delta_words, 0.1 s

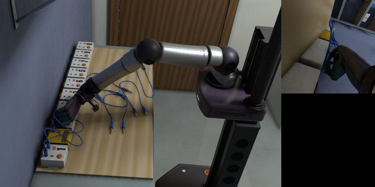R -296 1037 1108, -90 39 -20, 19 -6 -98, 1, tips 15 35 106, 18 57 108, 6 45 63, -10 43 56, -22 42 51. Base. Camera 1111, 5 61 79, 100 -7 0

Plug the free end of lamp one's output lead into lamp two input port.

R down 2 away 1 tipaway 0 close 1t503506497i501496496m500500506r500499503l501499503 B500500500
